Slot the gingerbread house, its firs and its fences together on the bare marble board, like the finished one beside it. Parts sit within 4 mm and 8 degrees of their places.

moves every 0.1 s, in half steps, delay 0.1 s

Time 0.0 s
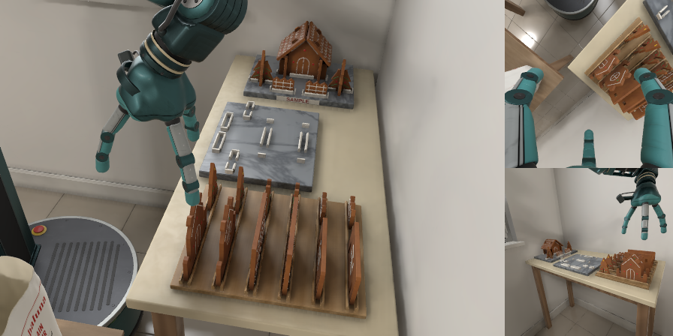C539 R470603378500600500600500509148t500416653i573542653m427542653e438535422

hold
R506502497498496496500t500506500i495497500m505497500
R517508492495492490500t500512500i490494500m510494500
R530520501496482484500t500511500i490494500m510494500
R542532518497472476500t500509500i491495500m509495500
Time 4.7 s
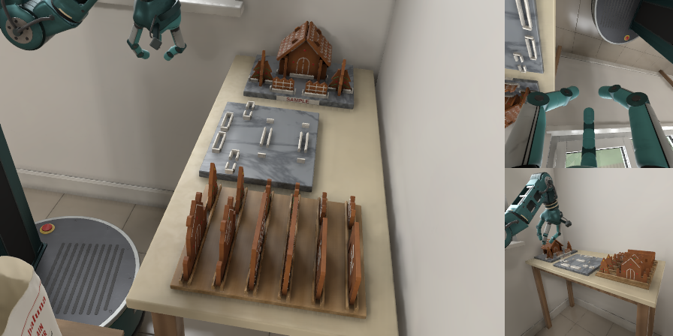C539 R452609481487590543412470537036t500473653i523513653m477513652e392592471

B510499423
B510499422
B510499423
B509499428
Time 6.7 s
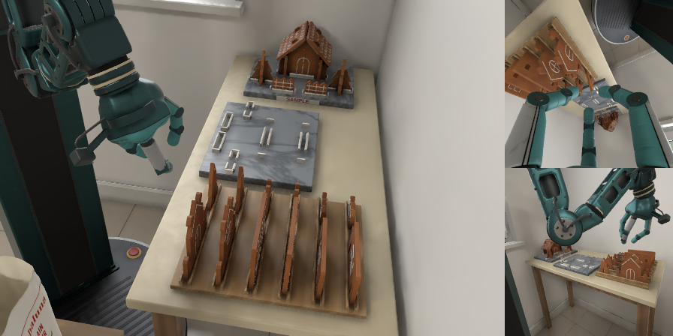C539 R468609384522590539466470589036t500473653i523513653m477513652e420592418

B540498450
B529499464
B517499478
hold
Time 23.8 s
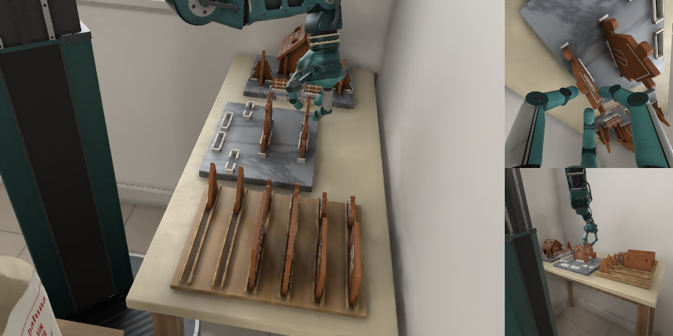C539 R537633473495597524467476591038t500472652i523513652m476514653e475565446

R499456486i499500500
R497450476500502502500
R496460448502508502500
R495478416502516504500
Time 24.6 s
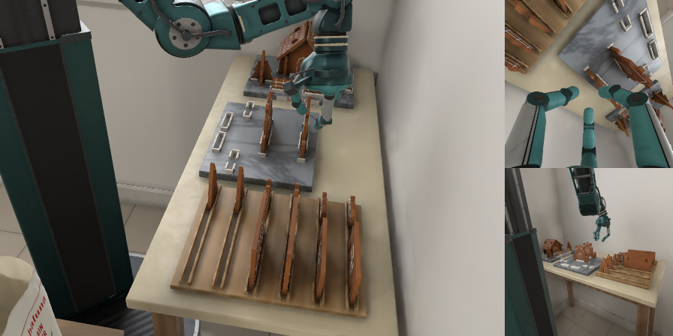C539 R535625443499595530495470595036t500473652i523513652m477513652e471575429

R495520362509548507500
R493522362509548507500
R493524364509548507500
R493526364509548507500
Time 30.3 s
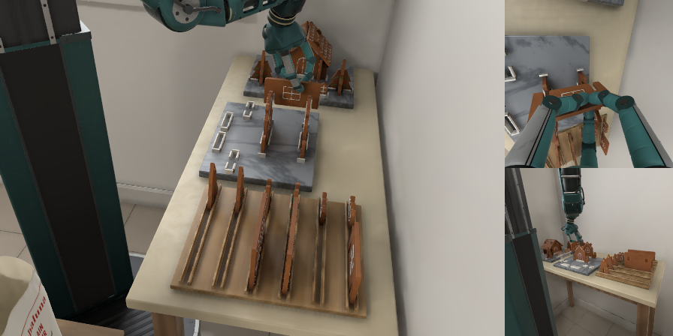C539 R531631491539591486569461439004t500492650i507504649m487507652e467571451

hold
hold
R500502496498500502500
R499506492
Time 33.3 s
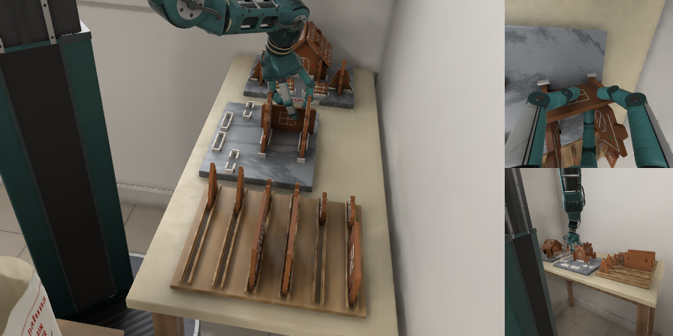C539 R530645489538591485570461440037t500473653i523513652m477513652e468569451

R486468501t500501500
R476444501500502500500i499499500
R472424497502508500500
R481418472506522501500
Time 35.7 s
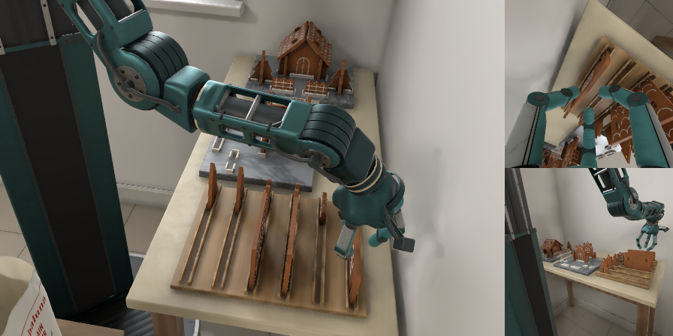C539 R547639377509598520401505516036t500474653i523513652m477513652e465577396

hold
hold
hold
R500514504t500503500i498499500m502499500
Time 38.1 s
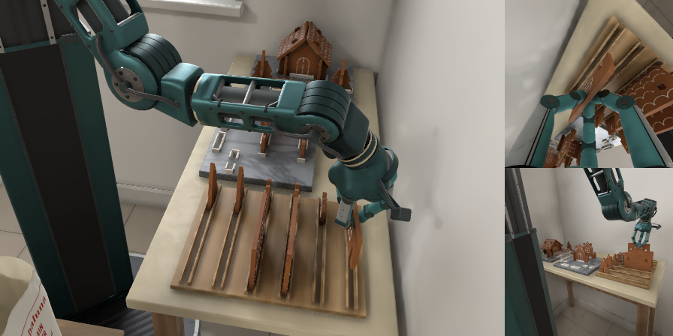C539 R544633393505598520400505499005t500486653i508505650m492505650e461581403

R470478636500414500500
R465482639502406500500
R463484639502404502500
R461484639502404502500
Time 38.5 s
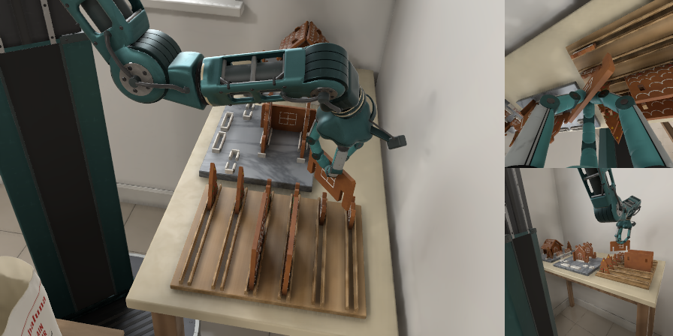C539 R537629421492598519420505440004t500486653i508504650m492504650e463581410

R456486637502404502500
R454488636502410502500
R454490630502420502500
R457500609502444500500
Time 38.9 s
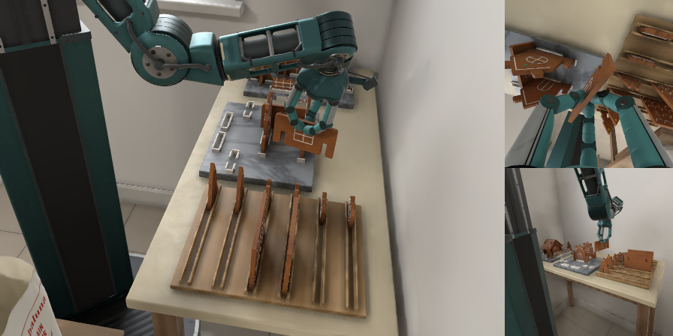C539 R529626445482598511464504407004t500486653i508504650m492504650e466579418

R465510584502472500500m515491490
R475522551500490502500
R487526526
R495518507502500500500
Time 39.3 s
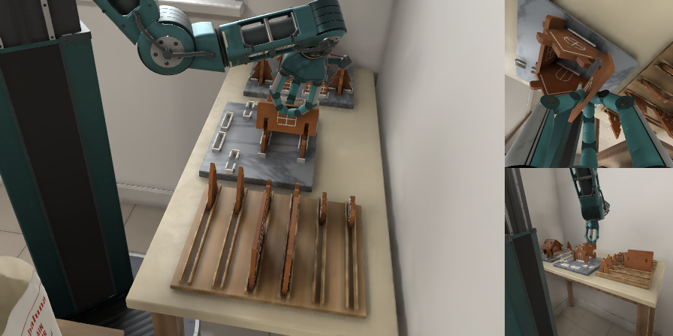C539 R522629460480598507483504401004t500486653i508504650m492504650e466578426

hold
hold
hold
R502502504
R505506508502500500500
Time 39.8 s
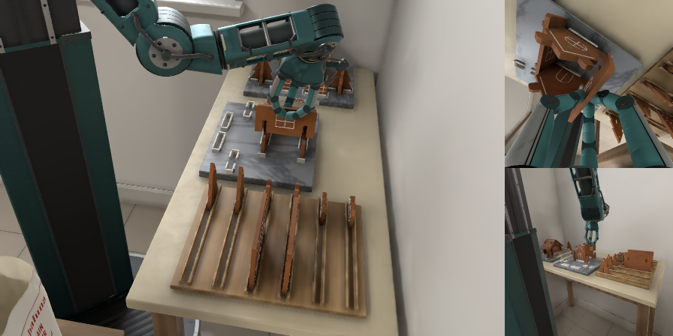C539 R522631461480598508483505402004t500486653i508504650m492504650e465579426

R503508508
R503508506502500498500
R500512502
R498516500
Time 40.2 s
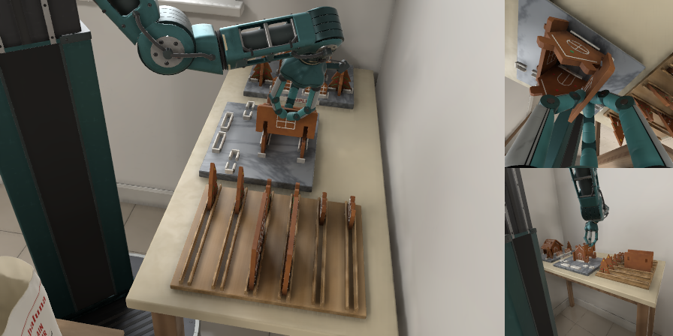C539 R523632462481598509483506402004t500486653i508504650m492504650e466579427

R498522500
R500524500
R500520500
R502514500
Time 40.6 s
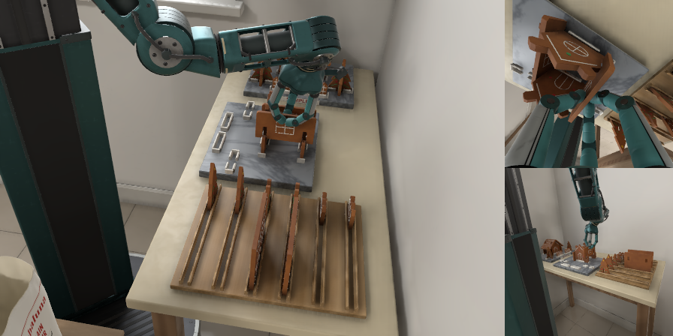C539 R522636462481598509483506402004t500486653i508504650m492504650e466579427

R500512500
R500514500
R500520500
R500524500
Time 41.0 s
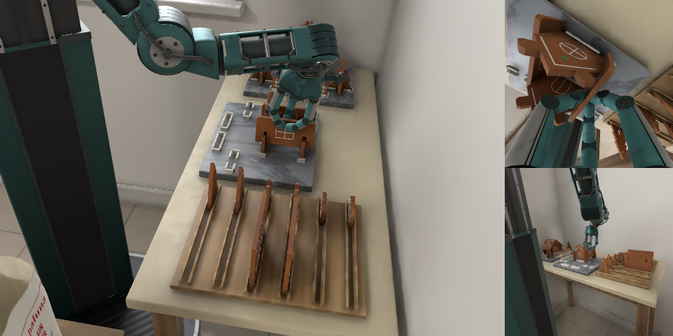C539 R523640462481598509483506402004t500486653i508504650m492504650e466578427

R498526500i484490489m514491490
R500522500
R500516500
R500510500
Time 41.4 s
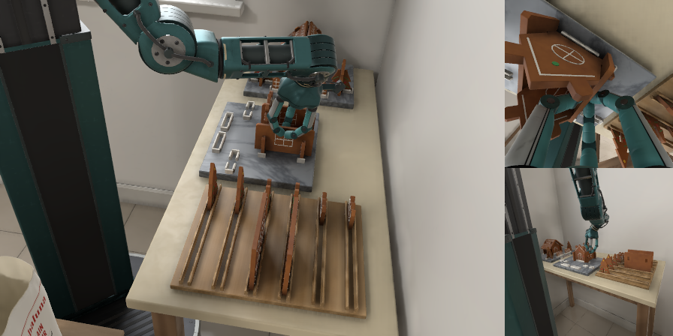C539 R523645462481598509483506402004t500486653i508504650m492504650e467578427

Ri485490489m514490490
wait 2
Rt500517490i486492490m513493491
Rt500506495i497499497m502499497
R500500498t500493499i511506502m489506502
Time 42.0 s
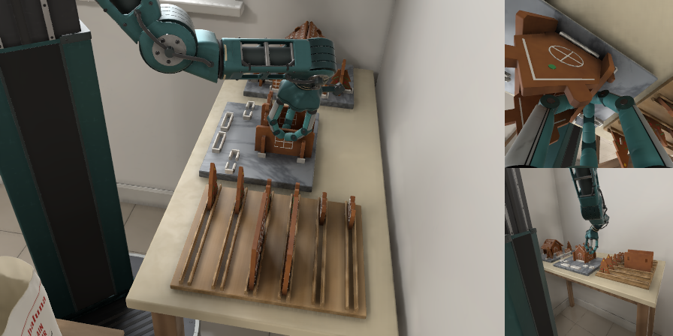C539 R523645462481598509483506402004t500486653i507504650m493504650e467578427

Rt500489500i515509503m485509503
Rt500488500i517510503m484510504
Rt500493500i509505501m491505501
R500496502t500498500i503502500m497502500
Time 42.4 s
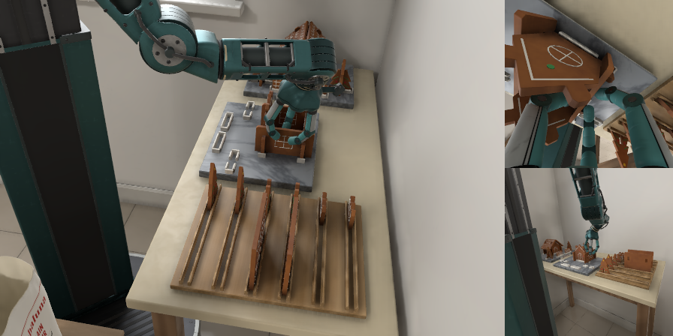C539 R523645462481598509483506402035t500474652i522513652m478513652e467578427

R502492502
R504482500t500501500
R506470497
R509456491
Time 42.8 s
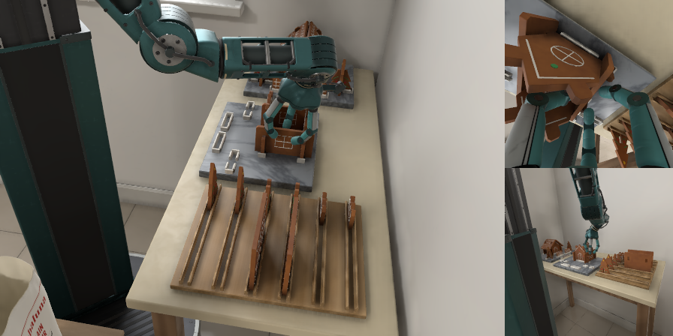C539 R523644462481598509483506402037t500473652i524514652m477514652e467578427

R514448478
R516452446502502500500
R515462412504506502500
R512476384510514501500
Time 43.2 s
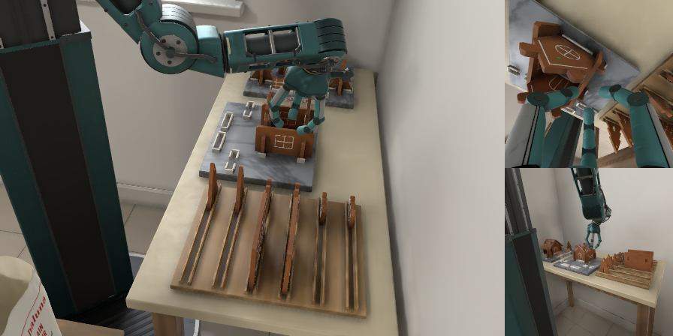C539 R526634457482598510483507402037t500474652i524514652m477514652e468578425

R508484370516520500500
R502492365518524498500
R498494365518526498500
R494494366520528498500
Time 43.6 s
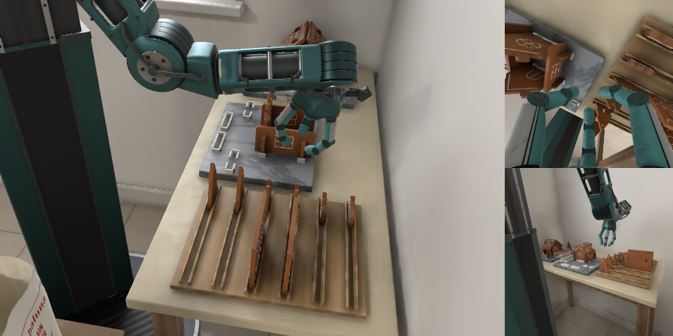C539 R527630429485596524468518407037t500474652i524514652m477514652e465579408

R492494366520526500500
R490494366520526498500
R488494369518526498500
R483496375516524498500
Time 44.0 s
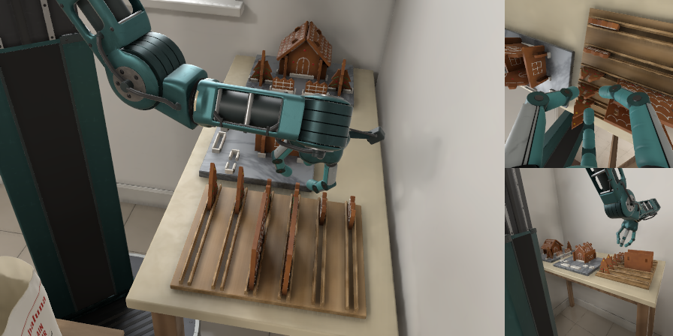C539 R526629405491592538454530417037t500474652i524514652m477513652e463578397

R482494385514522499500
R484500407512516499500
R487504433506510499500
R492512463502504502500
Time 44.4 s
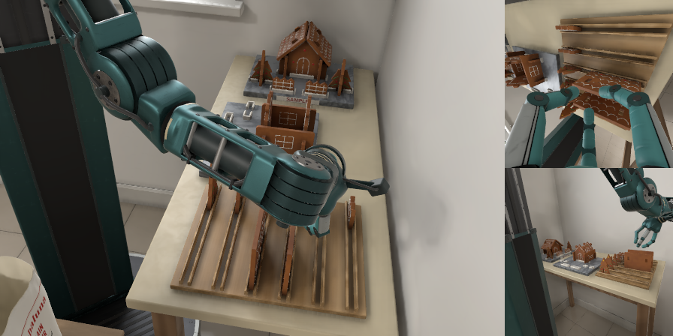C539 R522628382499587549442540429037t500474652i524514652m477513652e462572382

R496518484
R500514496
hold
hold
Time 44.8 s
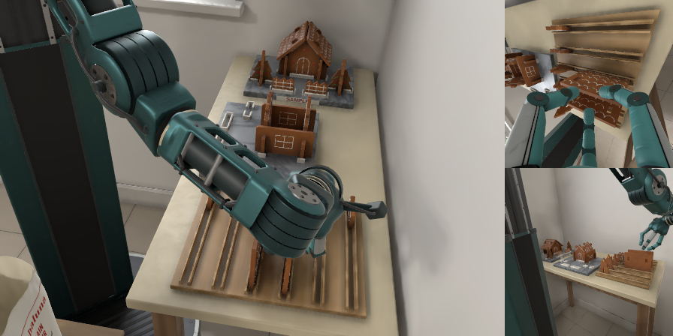C539 R521631377499586550441540430037t500474652i524514652m477514652e464568378

R500500500
R500504502t500502500i498499500m502499500
R501520512t500505500i496498500m504498500
R504536520500500498500i496498500
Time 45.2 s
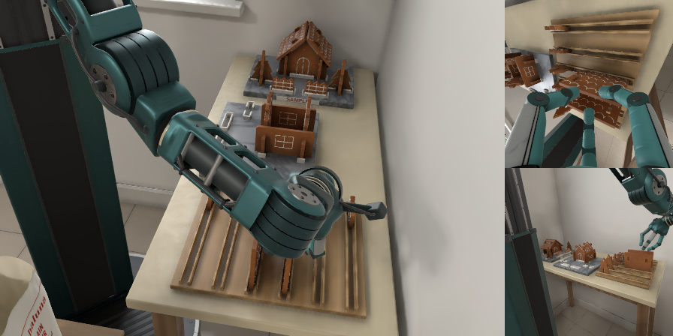C539 R521632378500587550441540430033t500476652i522513652m478513652e464568378

R505540524t500505500i496498500m504498500
R504534520t500505500i496498500m504498500
R501524512t500505500i496498500m504498500
R501512506t500505500i496498500m504498500
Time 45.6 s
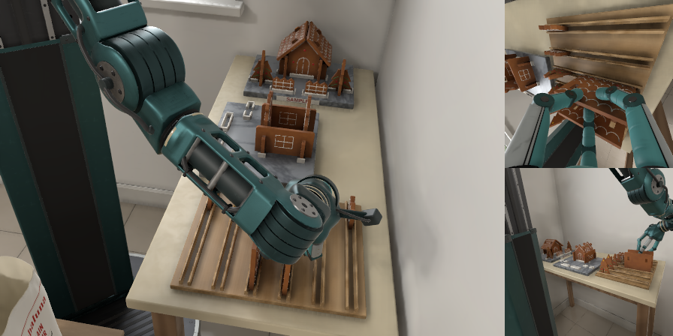C539 R522639382500587550441541430022t500482652i517510652m483510652e466567378

R500504502t500505500i496498500m504498500
Rt500505500i496498500m504498500
R500500500t500504500i496497500m504498500
Rt500503500i496497500m499500500
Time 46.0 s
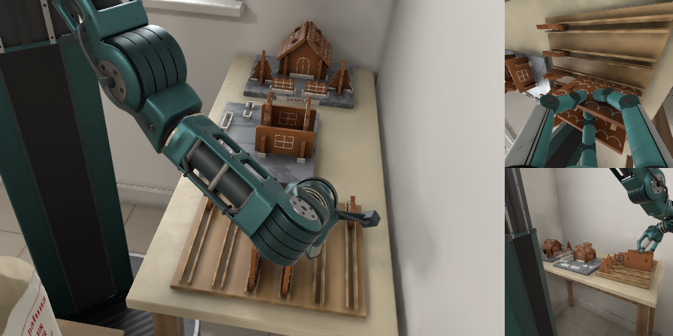C539 R522640382500587550441541430013t500487653i513508653m486508653e466567378

Rt500501499i499499499m502499499
Rt500507496i492496495m510494495
Rt500513493i485492490m518490490
Rt500516491i482489487m522487486
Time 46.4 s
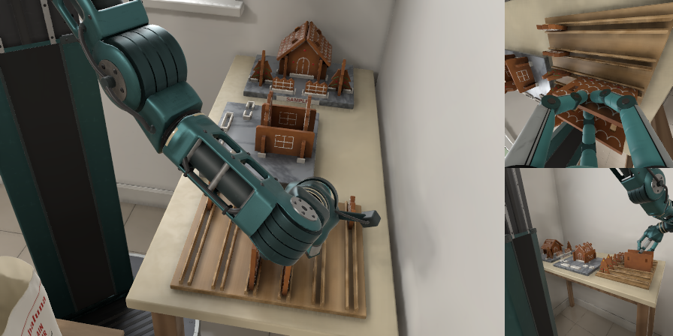C539 R522640382500587550441540430007t500489652i509505650m487508652e466567378

R500498500i484491489
R500484500
R500470500
R500456504493496495500
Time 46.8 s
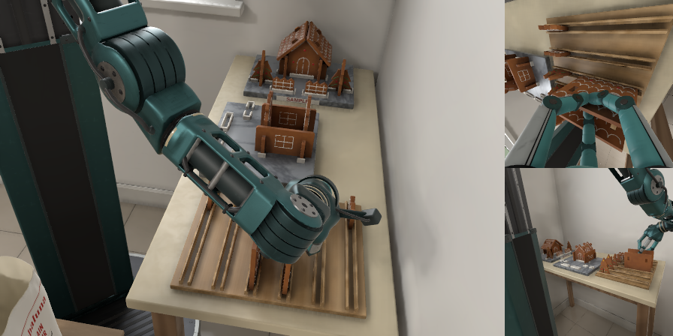C539 R522637382500587550441540430003t500493650i506504649m487508652e464569380

R501450510483492490500
R500460522470480481500
R503474530457468472500
R512488533446456464500
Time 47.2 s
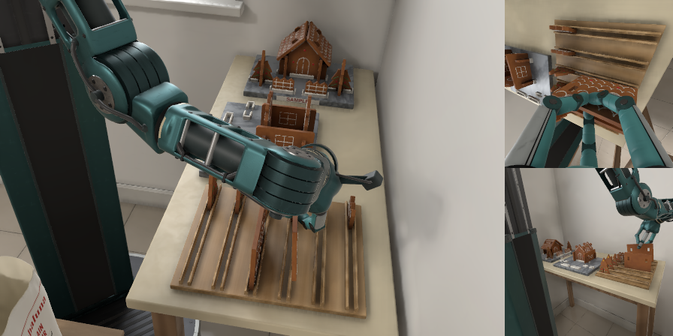C539 R522630384505593536452534419003t500493650i506504649m487508652e459577387

R520494532439448458500
R527494531439442456500
R530488533441438456500
R532482537443436458500
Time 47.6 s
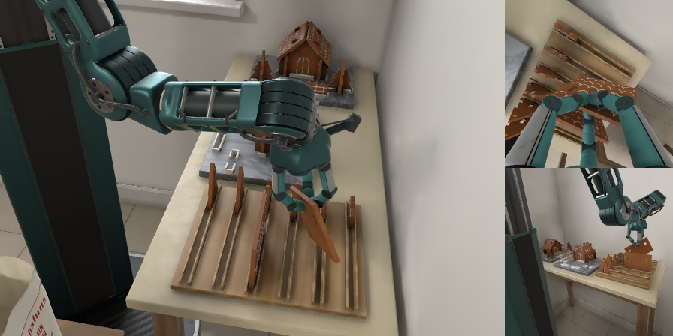C539 R527629390527596501493503400003t500493650i506504649m487508652e453584400

R533476541443434460500
R531472545444432462500
R528468551446430464500
R524466558446428468500
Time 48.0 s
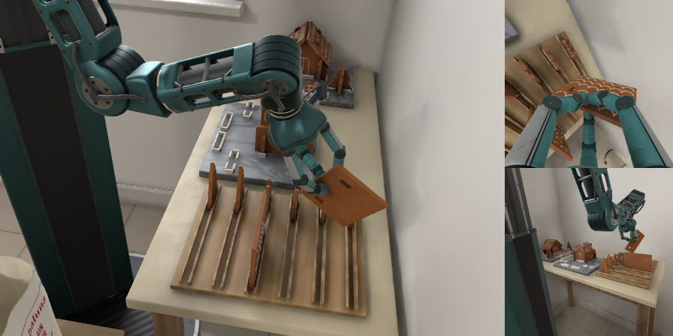C539 R536622399560578484537455419003t500493650i506504649m487508652e446588410

R519466564446426470500
R513466569447424474500
R508468574445424476500
R500470574444424480500
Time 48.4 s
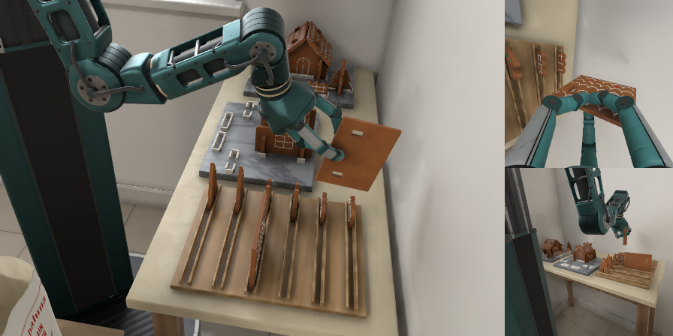C539 R539616412578562493555426461003t500493650i506504649m487508652e443590415

R494472577444422482500
R486478576444422486500
R480484573443424490500
R473490569441426492500
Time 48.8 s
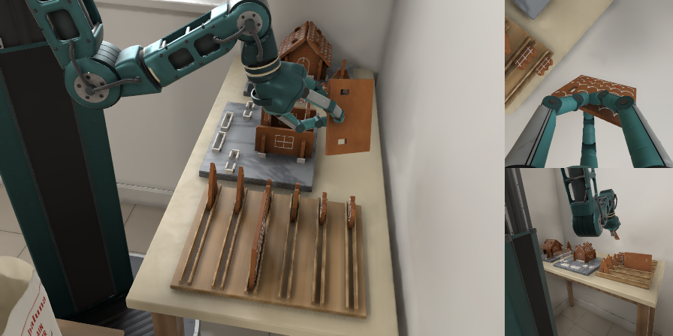C539 R537610430582554517547418532003t500493650i506504649m487508652e438591419

R467494564439426494500
R464498558438428499500
R461500550436428501500
R460504540432430503500
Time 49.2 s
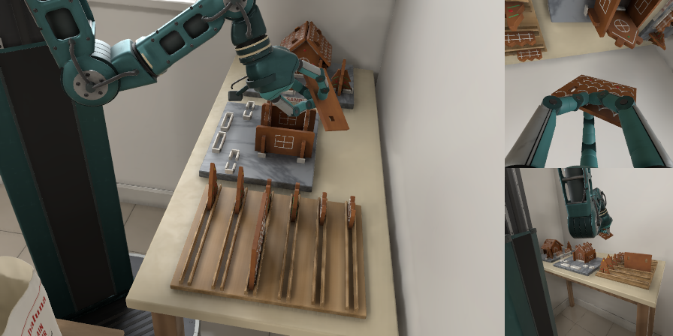C539 R529610442570564531516443581003t500493650i506504649m487508652e435592422

R457506531430434505500
R458506523429438510500
R462504516427440512500
R467502510423444514500
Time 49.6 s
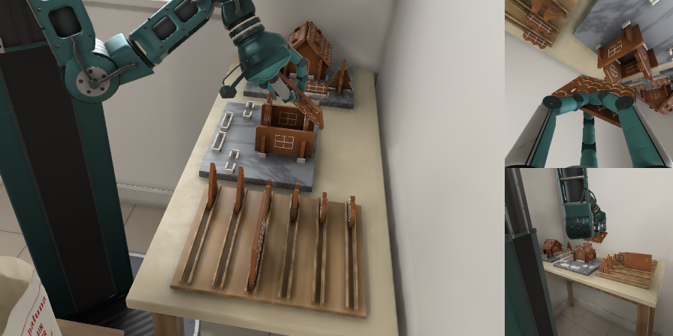C539 R521611447553582521476490597003t500493650i506504649m487508652e433592425

R468500503421448516500
R474494503418452519500
R483490506418456519500
R492488519416460519500
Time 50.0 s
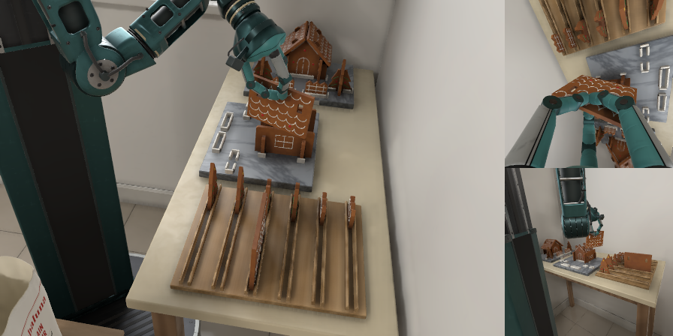C539 R515611447539591486443536574003t500493650i506504649m487508652e435591431

R502492534415466517500
R516502557421472514500
R524518572433478509500
R528536575452484505500
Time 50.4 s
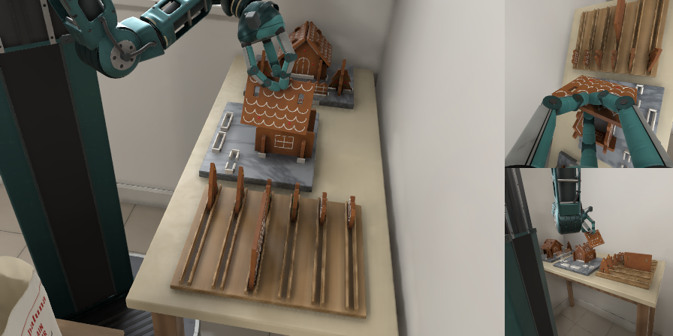C539 R517610454537578450428558537003t500493650i506504649m487508652e439588439

R525550568470488503500
R519552550486492501500
R512548535494496501500
R509540523498498500500
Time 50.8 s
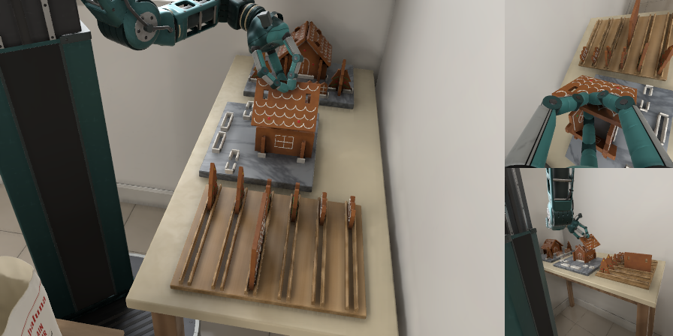C539 R522619466540567438425563520003t500493650i506504649m487508652e445581453

R506530515500498500500
R503518508
hold
hold
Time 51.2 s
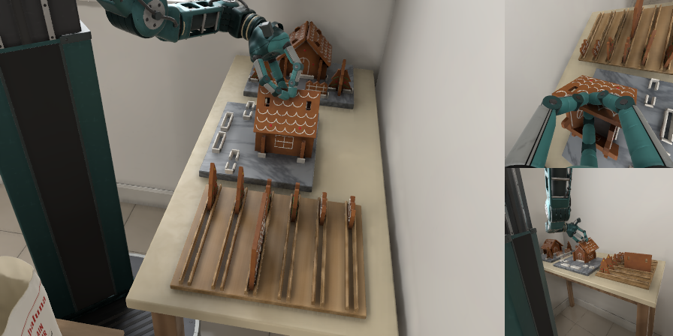C539 R523624469540567438424563518003t500493650i506504649m487508652e448577458

hold
R500506500498502502500
R502510502496504504500
R502510502
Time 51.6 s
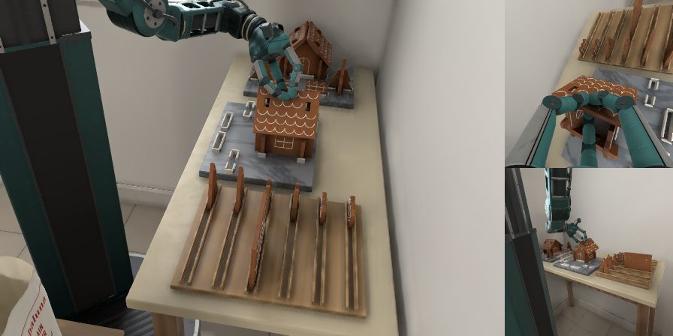C539 R523625469539567437424562519003t500493650i506504649m487508652e449577458

R502510502
R500510502
R500508502
R498508504
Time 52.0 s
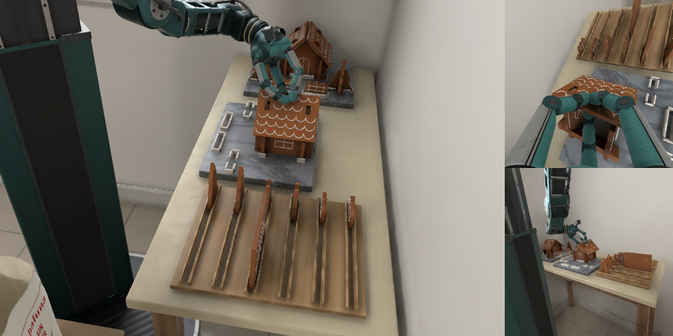C539 R523627470538567436423562519003t500493650i506504649m487508652e451574461

R501510508
R501512512
R501512512
R501508508500500502500
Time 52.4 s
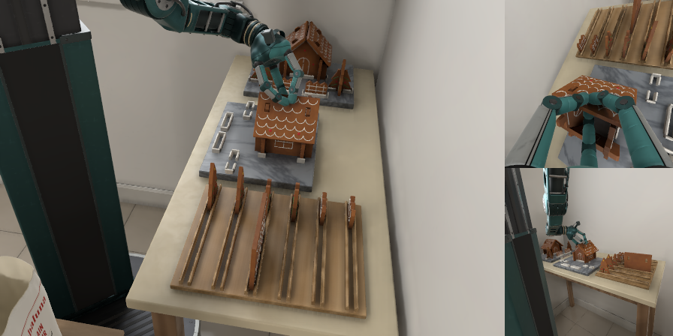C539 R523630472538567436424562519003t500493650i506504649m487508652e454569466

hold
hold
hold
R500500498t500509494i489493492m519489488
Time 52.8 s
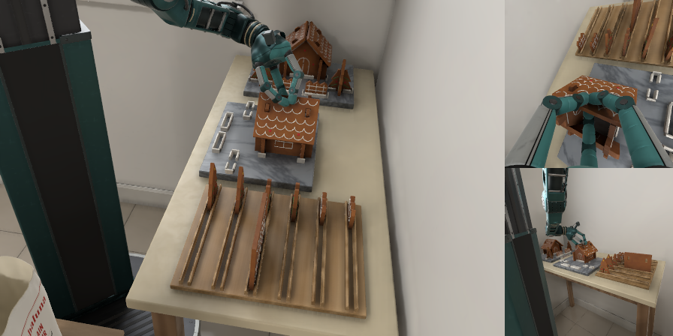C539 R523630472538567436423561519003t500493650i506504649m487508652e455568467

R500498498t500498498i499500498m508495494
Rt500486501i512507502m495503499
Rt500482503i516509504m491505501
R498498500t500482503i517510504m490506501
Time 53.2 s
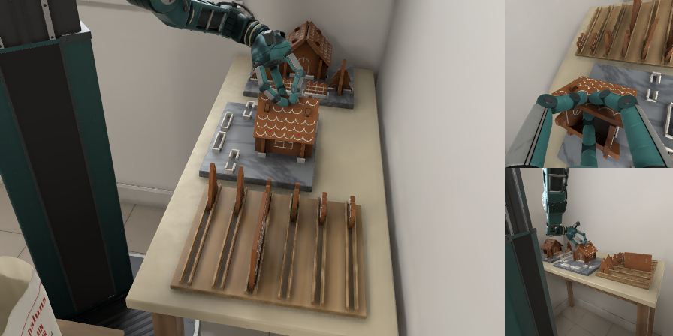C539 R523630472537567436423561519021t500481651i515508650m483510651e454569466

R498498502t500492501i509505502m493504501
R493492511t500498500m497501500
R488482521t500501500
R478466537i499500500
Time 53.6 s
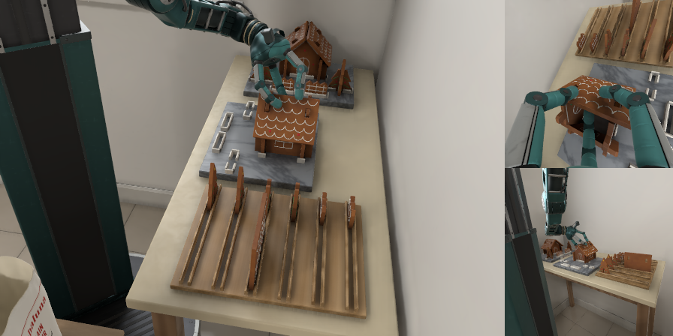C539 R522628474538567436423561519037t500473652i523514653m477513652e453569467

R472456543t500501500
R481454526500504500500
R494460497500508500500
R509470449500518500500
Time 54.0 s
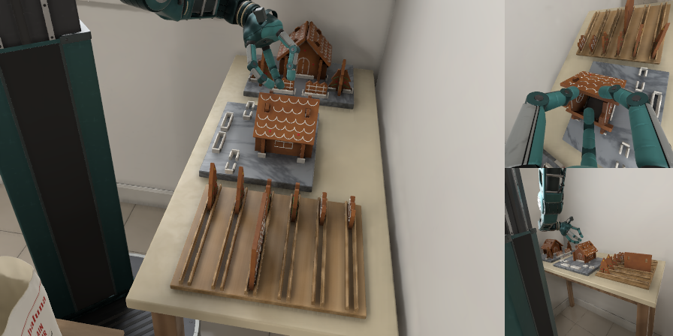C539 R518620479536567435424561521036t500474652i523513652m477513652e451570467

R518482408500530500500
R519494377502540500500
R512502366502546498500
R501510363502548498500
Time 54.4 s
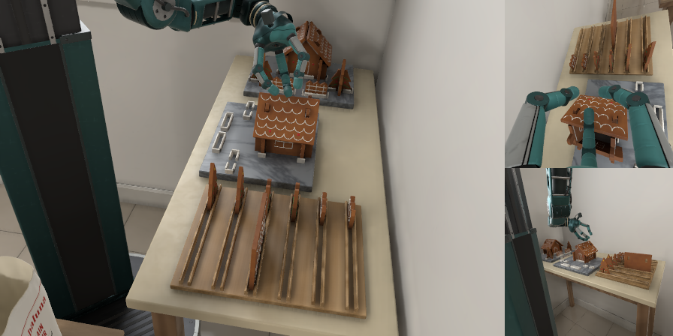C539 R521618456519568429432561541036t500474652i523513652m477513652e454575457

R493514364502548500500
R484524365502548500500
R478534368502548500500
R475546376502544500500
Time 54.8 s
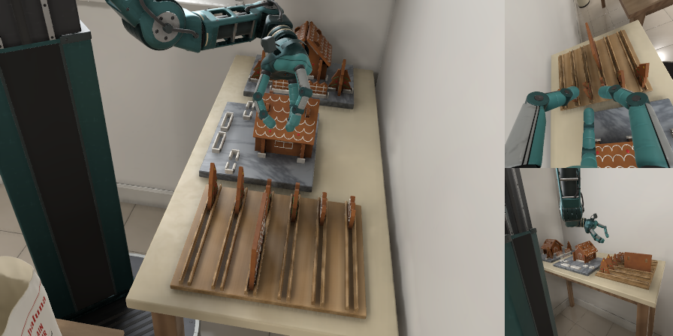C539 R518621432497570428447560560036t500474652i523513652m477513652e458578448

R474554388502538500500
R476552412500522500500
R483546435500508500500
R490534459
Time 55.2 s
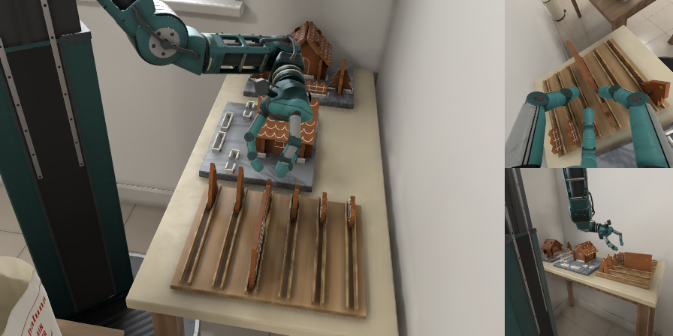C539 R512633410481571432462559571036t500474652i523513652m477513652e460581436

R495522474500500498500
hold
R500504496
hold
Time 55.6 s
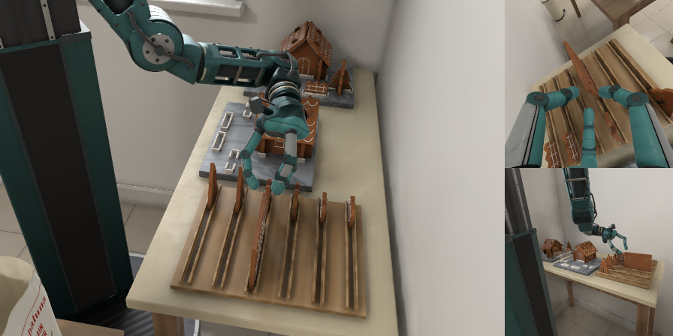C539 R512636406482571432462559571036t500474652i523513652m477513652e459581435

hold
R499514488t500502500i498499500m502499500
R495526476t500504500i496498500m504498500
R495528472t500504500i496498500
R498522478t500504500i496497500m504498500
